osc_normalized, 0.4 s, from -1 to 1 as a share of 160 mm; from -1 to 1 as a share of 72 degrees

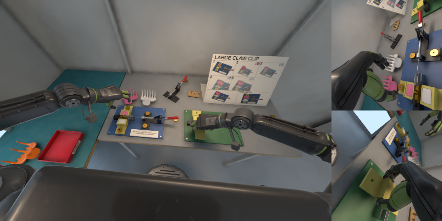R 363 -156 61, 29 0 -96, 0 100 0, 49, tips 15 13 125, 24 77 125, 7 77 126, -10 42 56, -22 42 51. L 420 266 158, 29 4 -95, -61 78 -16, 66, tips 15 -6 124, 24 -87 125, 6 -87 125, -10 -40 66, -22 -39 59. Base. Head 5 56. Camera 92 7 611, 56 5 -83, 9 -100 0

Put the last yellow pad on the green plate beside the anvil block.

[0.019, 0.012, -0.051, -0.007, -0.007, 0.000, 0.27, 0.000, 0.000, 0.000, 0.000, 0.000, 0.000, 0.000, 0.000, 0.000, 0.000, 0.000, 0.000, 0.000, 0.000, 0.000, 0.000, 0.000, 0.000, 0.000, 0.000, 0.000, -0.38, 0.000, 0.000, 0.000, 0.000, 0.000, 0.000, 0.000, 0.000, 0.000, 0.000, 0.000, 0.000, 0.000, 0.000, 0.000, 0.000, 0.000, 0.000, 0.000, 0.000]
